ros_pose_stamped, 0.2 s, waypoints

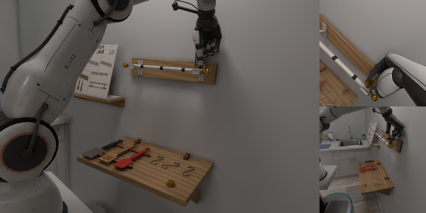R 752 41 463, 0 -1 -100, 92 39 0, 4, tips 10 46 177, 32 79 179, 9 63 99, -14 58 89, -31 58 80. Base. Camera -42 -453 448, 73 65 -20, 67 -74 7
pose: {position: {x: 0.7515, y: 0.0408, z: 0.4626}, orientation: {x: 0.554, y: 0.832, z: -0.002, w: 0.004}}
gripper: {position: 0.0042}
thumb: {thumb_x: 0.0103, thumb_y: 0.0458, thumb_z: 0.1771}
index: {index_x: 0.0321, index_y: 0.0792, index_z: 0.1786}
middle: {middle_x: 0.0094, middle_y: 0.0634, middle_z: 0.0987}
ring: {ring_x: -0.0138, ring_y: 0.0585, ring_z: 0.0890}
little: {little_x: -0.0307, little_y: 0.0577, little_z: 0.0797}
base: {forward: 0.0000, left: 0.0000, turn_left: 0.000}

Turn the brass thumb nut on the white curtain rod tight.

pose: {position: {x: 0.7516, y: 0.0404, z: 0.4627}, orientation: {x: 0.554, y: 0.832, z: -0.002, w: 0.004}}
gripper: {position: 0.0000}
thumb: {thumb_x: 0.0268, thumb_y: 0.0600, thumb_z: 0.1722}
index: {index_x: 0.0247, index_y: 0.0677, index_z: 0.1738}
middle: {middle_x: 0.0094, middle_y: 0.0633, middle_z: 0.0978}
ring: {ring_x: -0.0138, ring_y: 0.0585, ring_z: 0.0892}
little: {little_x: -0.0300, little_y: 0.0577, little_z: 0.0787}
base: {forward: -0.0001, left: -0.0001, turn_left: 0.000}
